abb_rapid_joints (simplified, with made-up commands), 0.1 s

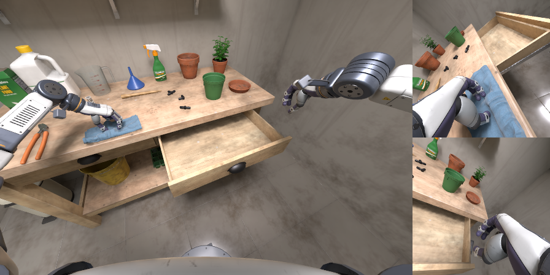R joints 131 69 -122 117 -113 55 -126, 568 -309 312, 21 1 -98, 98 4 21, 22, tips 15 28 124, 24 65 125, 6 65 125, -10 40 66, -22 40 59. L joints 65 61 -53 67 104 -78 -60, 596 435 175, 1 1 -100, -51 86 1, 32, tips 15 -23 124, 24 -70 125, 6 -69 125, -10 -40 66, -22 -39 60. Torso joints 616. Base. Camera 129 0 606, 69 0 -73, 0 -100 0
T_ROB_R: MoveAbsJ [130.6,69.0,-122.0,116.8,-112.5,55.5,-126.1], v10, fine, tool0;
T_ROB_R: g_MoveTo 21.8;
T_ROB_R: Set_thumb [14.9,28.3,124.4];
T_ROB_R: Set_index [23.6,65.0,125.3];
T_ROB_R: Set_middle [6.1,65.1,125.3];
T_ROB_R: Set_ring [-9.8,40.2,65.9];
T_ROB_R: Set_little [-21.7,39.6,59.1];
T_ROB_L: MoveAbsJ [64.7,61.2,-53.2,67.1,104.2,-78.0,-59.9], v10, fine, tool0;
T_ROB_L: g_MoveTo 32.0;
T_ROB_L: Set_thumb [15.2,-22.7,124.3];
T_ROB_L: Set_index [23.7,-70.1,125.0];
T_ROB_L: Set_middle [5.9,-69.4,125.1];
T_ROB_L: Set_ring [-10.2,-39.9,66.0];
T_ROB_L: Set_little [-21.7,-38.8,59.6];
Set_torso [615.8];
Set_base [0.0,0.0,0.0];

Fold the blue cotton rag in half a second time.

T_ROB_R: MoveAbsJ [130.6,68.8,-122.0,116.7,-112.5,55.5,-126.1], v10, fine, tool0;
T_ROB_R: g_MoveTo 21.9;
T_ROB_R: Set_thumb [14.8,28.3,124.6];
T_ROB_R: Set_index [23.6,64.5,125.9];
T_ROB_R: Set_middle [6.1,65.4,125.4];
T_ROB_R: Set_ring [-9.8,40.3,65.5];
T_ROB_R: Set_little [-21.4,39.7,58.6];
T_ROB_L: MoveAbsJ [64.9,60.8,-53.6,66.9,103.9,-77.8,-59.6], v20, fine, tool0;
T_ROB_L: g_MoveTo 24.2;
T_ROB_L: Set_thumb [15.2,-26.8,124.3];
T_ROB_L: Set_index [23.7,-66.0,125.0];
T_ROB_L: Set_middle [5.9,-64.5,125.1];
T_ROB_L: Set_ring [-10.2,-40.1,65.5];
T_ROB_L: Set_little [-21.5,-38.9,59.6];
